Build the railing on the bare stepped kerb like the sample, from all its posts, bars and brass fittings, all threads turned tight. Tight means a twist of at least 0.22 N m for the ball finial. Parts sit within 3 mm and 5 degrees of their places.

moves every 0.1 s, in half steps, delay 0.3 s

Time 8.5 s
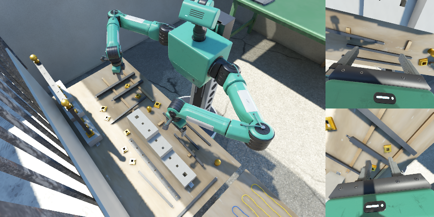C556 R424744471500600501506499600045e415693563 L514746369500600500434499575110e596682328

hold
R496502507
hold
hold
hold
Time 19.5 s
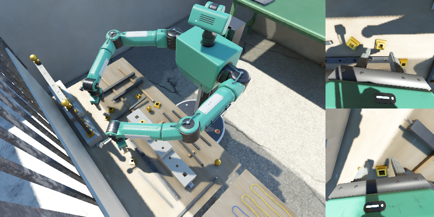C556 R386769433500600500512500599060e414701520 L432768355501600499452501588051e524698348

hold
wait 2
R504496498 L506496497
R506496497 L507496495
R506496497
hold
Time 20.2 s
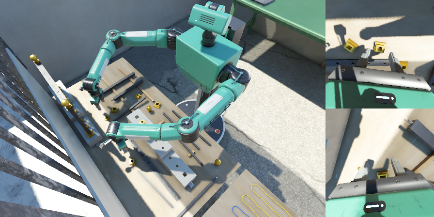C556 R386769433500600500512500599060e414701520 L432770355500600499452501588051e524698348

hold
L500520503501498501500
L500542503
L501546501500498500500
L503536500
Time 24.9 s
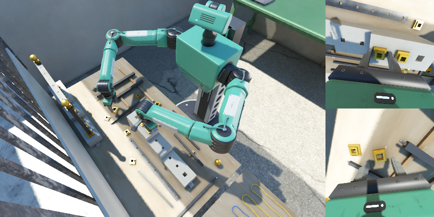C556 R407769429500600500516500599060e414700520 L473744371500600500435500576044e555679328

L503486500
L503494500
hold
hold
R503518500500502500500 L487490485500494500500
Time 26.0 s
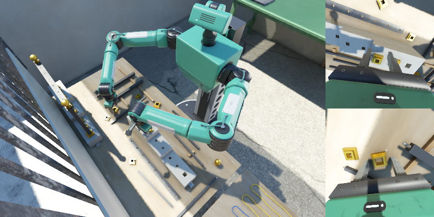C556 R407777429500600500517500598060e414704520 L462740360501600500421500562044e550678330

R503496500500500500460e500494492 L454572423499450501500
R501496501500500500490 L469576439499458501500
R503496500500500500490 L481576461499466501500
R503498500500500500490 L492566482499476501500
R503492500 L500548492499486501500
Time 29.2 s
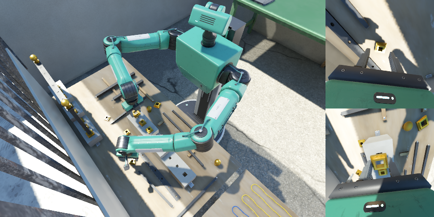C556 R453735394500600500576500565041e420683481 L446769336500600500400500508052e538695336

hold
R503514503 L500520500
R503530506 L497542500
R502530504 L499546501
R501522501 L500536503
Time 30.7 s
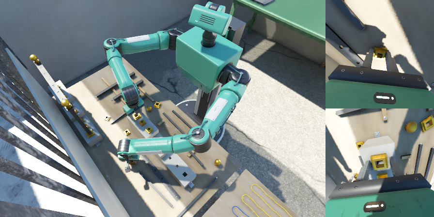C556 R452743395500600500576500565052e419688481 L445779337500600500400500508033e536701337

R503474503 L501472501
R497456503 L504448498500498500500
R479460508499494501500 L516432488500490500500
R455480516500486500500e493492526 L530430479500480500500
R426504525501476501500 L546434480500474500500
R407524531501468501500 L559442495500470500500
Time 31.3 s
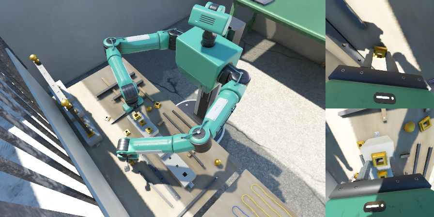C556 R452739395500600500576500565052e419685482 L445774336500600500400500507033e537698337

R400536536500460500500 L570442524500460500500
R396540537500458500500 L577438552500452500500e564452474
R397542536500460500500 L578442574501450499500e557452482
R398548534499462501500 L575446584501450499500e549458488
R401556534499472501500 L569456582501454499500e541470491
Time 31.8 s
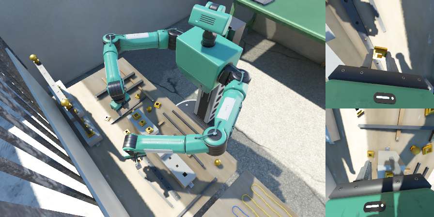C556 R431741402500600501557499582052e416688493 L459757335499600500402499480033e551687329

R411560529501486501500 L560470571501464499500e529480494
R427560523501494501500 L545490555501476499500e520488496
R450560516 L530506538501486499500e507496498
R471554511 L516506520500492500500
R486542506
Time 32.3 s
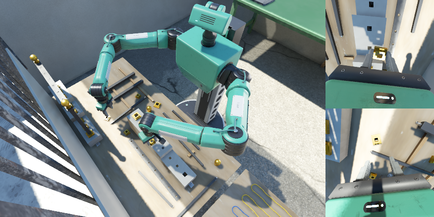C556 R402757412501600501531499595052e414697503 L479744356499600500421499439033e567675325

R497520503
hold
R503496500
hold
hold
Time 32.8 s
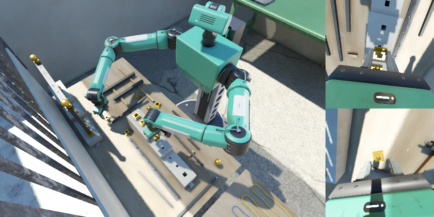C556 R396769414501600501530499595052e414701503 L482746360500600500424500435033e567675324

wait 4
R503518497500502500500 L501516501
R504540496500504500500 L503534503
R503546497 L501534501
R503538500 L501524501
R503520503 L501516501501500501500
R503504503499500501460 L503512503
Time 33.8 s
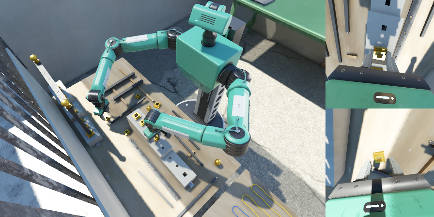C556 R396773413500600501532499595052e414703502 L482749360500600500424500435033e567677324

R501498501499500501460
R500498500500500500460 L503500500
R500498500500500500490
R501498501500500500490 L501500501500500500511
R501498501500500500490
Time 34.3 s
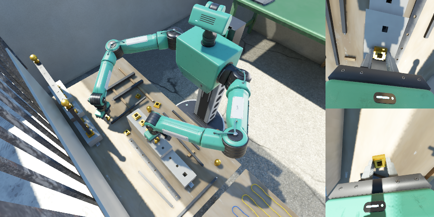C556 R396778413500600500532500595033e415706502 L482754360499600501424500435033e566680324

hold
hold
R501494501 L501494501
R503472500 L501474501
R504446498 L506454503
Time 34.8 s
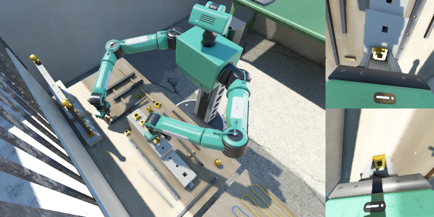C556 R396778413500600500532499595033e415706502 L482755360499600501424500435044e566680324

R514434491 L519452515
R527432479 L534458528
R548432460 L552452544e527470500
R563432443e508466447 L565442557500500500516e534462501
R573434434 L575434566e534462504
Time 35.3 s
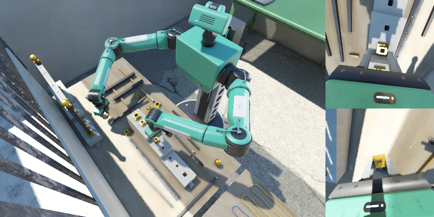C556 R398768411500600500532500595033e414702502 L485746362499600500424500435044e568676324

R579436429 L577428570e533460506
R583442424 L574426573e527458509
R583448424500504500500 L573430572e522460512
R586452427499510499500 L564440566e517464511
R592456427499516499500 L555450558e512470511
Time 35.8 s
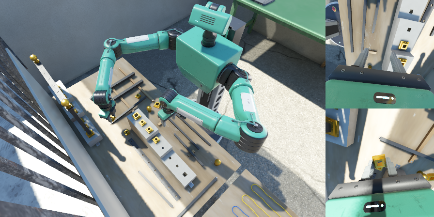C556 R418749392500600501532499595033e418692484 L505727380499600500424499435060e579664325

R592462429499520501500 L540474545e506480508
R597468432499522501500 L530496533
R601474437500524500500 L516502518
R605480441499526499500
R609490446499526499500
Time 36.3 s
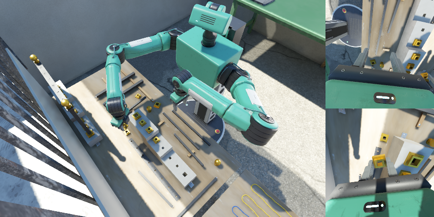C556 R443738371500600501546500589033e428686463 L518718394499600500424499435060e583656328

R611500453500526500500
R610508457499524501500
R609514461497522500500
R595520467499518499500
R579524472500514500500
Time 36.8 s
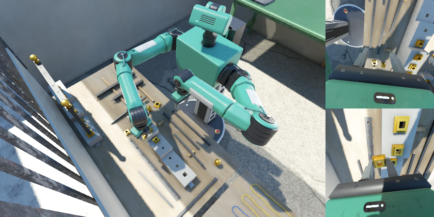C556 R469736357500600501565499576033e440684447 L519718394499600501424500435060e583656328

R554528482500510500500
R532526491499506499500
R513516498499504499500
hold
R500498503
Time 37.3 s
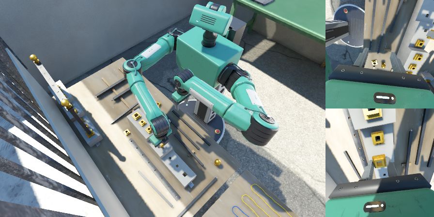C556 R491743349500600501575499566033e453687434 L519718394499600501424500435060e583656328

hold
hold
hold
R499498504 L499498504
R497498506
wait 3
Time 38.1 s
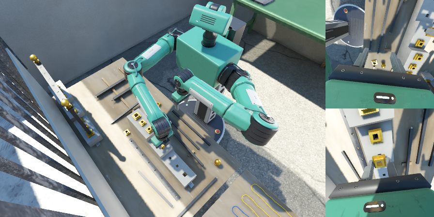C556 R491745349500600501576499565033e454689433 L519718394499600501424500435060e583656328

R503514503
R503530503
R503530503 L499500504
R500520503
R500516503
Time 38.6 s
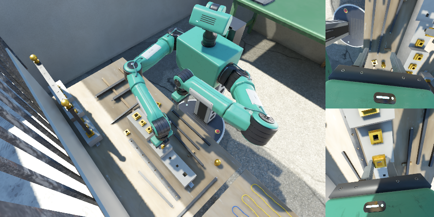C556 R491748349500600501576499565033e454691433 L519718394499600501424500435060e582656328

R500512503
R500506503
R500500503499500501510
hold
hold
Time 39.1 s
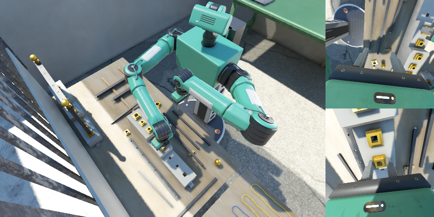C556 R492753349500600501576499565033e454693433 L518718394499600501424500435060e582656328

hold
R500494503
R500474503
R499450504
R492442517
R482444532500498500500 L499498507
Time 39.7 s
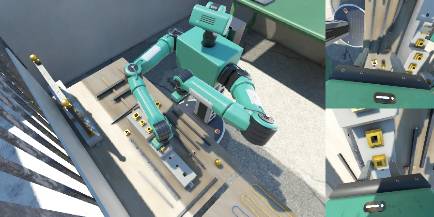C556 R491753349500600500576500565043e454693433 L518718394499600501424500435060e582656328

R466452553501496499500 L487504520500496500500
R451460572501492499508 L471514538500494500500
R439468588500488500500 L453538554500488500500
R434476596500486500500 L445560566500484500500e395500532
R431484599500484500500 L440574572500480500500e383504542
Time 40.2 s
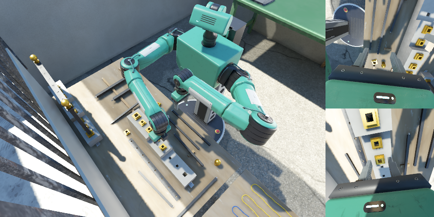C556 R486739357500600500574500567043e444684442 L517719397499600501425500434060e576655329

R434488599500484497500 L440580575500476500500
R434490599497484492500 L438586576499474501500
R435494598492484488500 L437586575500474503500
R435498598489486485500e448526628 L438586574501474501500
R438498598488486481500e457532636 L444586570501476501500
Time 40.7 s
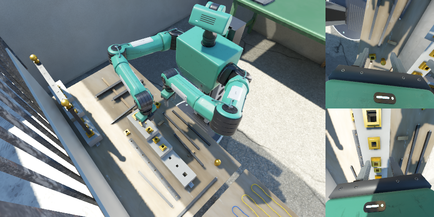C556 R470734380500600499565500576051e428683463 L502735413500600501437501423060e551656338

R439500596486490479500e469534637 L450580560500480503500
R441504595486494479500 L460572550499484501500
R442510590486498479500 L472558534500490500500
R443516586488500481500 L484542521501494501500
R450524576491500483500 L495524509501496501500
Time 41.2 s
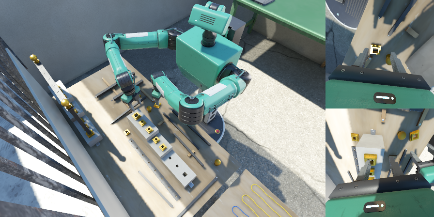C556 R450734410519597488554500584051e414692508 L485762434500600500457500410060e520670359

R463530561494500486500
R478534539495500490500
R488534522e507510528
R496520507499500499500
hold
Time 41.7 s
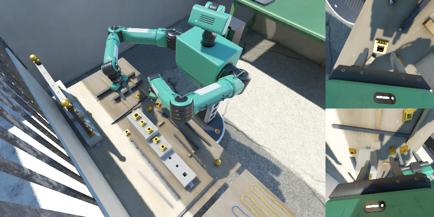C556 R437740431534591478554500584051e416701535 L481769438500600500461500408060e516675361

R503500500
hold
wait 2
R504498498 L504498498
R507498495 L504498496
hold
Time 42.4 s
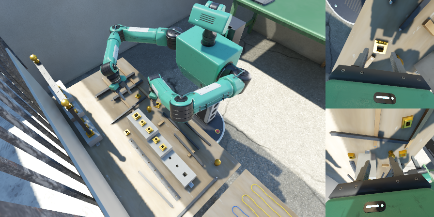C556 R435744433535591477554500584051e417702537 L481769438500600500461501408060e516674361

hold
hold
L503520503500502500500
L503542503500504500500
L503546500
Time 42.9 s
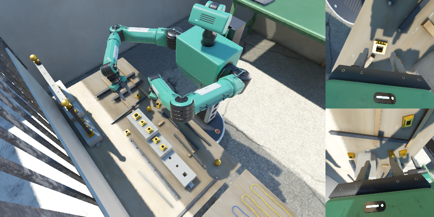C556 R436744432535591477554500584051e417702536 L482769437500600500461501408060e516674361

L503538500
L503520500
L503504500499502501460
L503498500499502501460
L503498500500500500460
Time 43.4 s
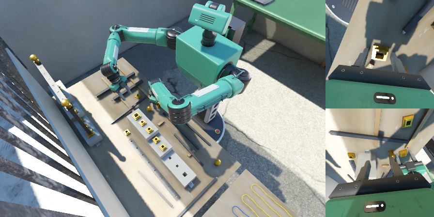C556 R436744432535591477554500584051e417702536 L482779438501600501460501409060e514681362

L503498500501500501490
L503494500501500501490
L503476500500500500490
L503456497
L512454481e522468482
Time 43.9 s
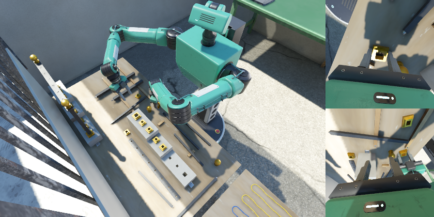C556 R436744432535591477554500584051e417702536 L482779438500600500459500409041e514680362

L524460459e537468466
L537466433e556472445
L546470412
L551472400500502500500
R503498500 L555474396500506500500
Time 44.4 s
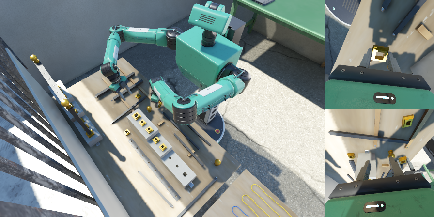C556 R436744432535591477554500584051e417702536 L485769431500600500459500409041e519674358

L556478394499510499500e606484429
L557480393499512499500e613488435
L556480394499514499500e621490442
L556480391500514500500e627498450
L556480391500514500500e631504457
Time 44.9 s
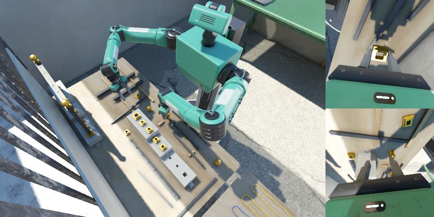C556 R436744432535591477554500584051e417702536 L499763403500600501454500411041e545668337

L556482391499514499500e627508467
L552482393499516499500e621512478
L549482390499516499500e620516485
L547484389499516499500e609520494
L544486386499516499500e598522500
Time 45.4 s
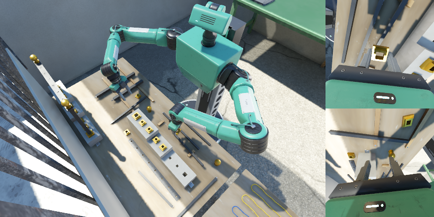C556 R436744432535591477554500584051e417702537 L515758370500600501441501420041e587668322

L537486385500514500500e579520505
L529490388500512500500e567538501
L518492394497512500500e544538499
L508496405497510500500
L495498414499508499500
